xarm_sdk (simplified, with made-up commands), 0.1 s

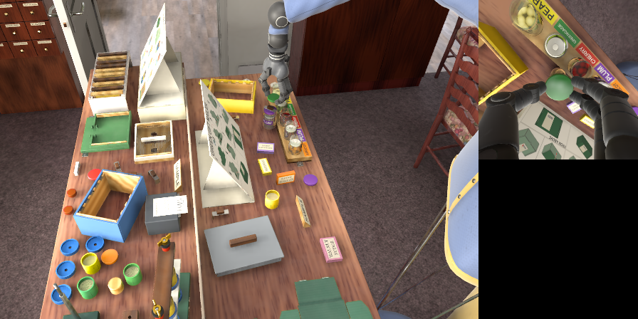R 762 -588 936, 0 0 -100, -93 36 0, 42, tips 0 -33 176, 15 32 178, -15 32 178. Base. Camera 380 728 1956, 26 -65 -72, -93 -38 0
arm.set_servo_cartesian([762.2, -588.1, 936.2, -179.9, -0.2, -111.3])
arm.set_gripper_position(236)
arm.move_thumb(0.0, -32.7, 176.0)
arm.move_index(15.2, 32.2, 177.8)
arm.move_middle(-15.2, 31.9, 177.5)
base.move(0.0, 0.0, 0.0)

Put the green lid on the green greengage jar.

arm.set_servo_cartesian([756.7, -627.2, 931.3, -179.9, -0.4, -111.4])
arm.set_gripper_position(152)
arm.move_thumb(0.0, -6.1, 167.0)
arm.move_index(15.2, 10.6, 171.8)
arm.move_middle(-15.2, 11.1, 171.6)
